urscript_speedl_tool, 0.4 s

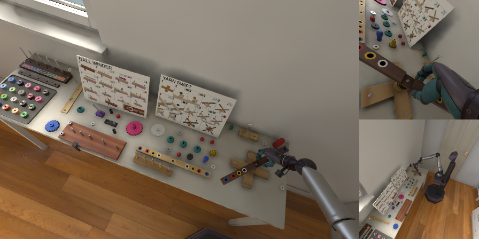R 535 946 321, -4 100 -2, -44 0 90, 28, tips 15 25 124, 24 68 125, 5 68 125, -10 43 56, -22 42 51. Base. Camera 1058, 9 86 50, 100 -10 0

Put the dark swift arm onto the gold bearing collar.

speedl(in_tool([-0.001, -0.001, 0.047, 0.00, 0.00, 0.00]), a=5)
rq_move(221)
set_thumb([0.000, 0.000, 0.000])
set_index([0.000, 0.000, 0.000])
set_middle([0.000, 0.000, 0.000])
set_ring([0.000, 0.000, 0.000])
set_little([0.000, 0.000, 0.000])
set_base([0.000, 0.000, 0.000])
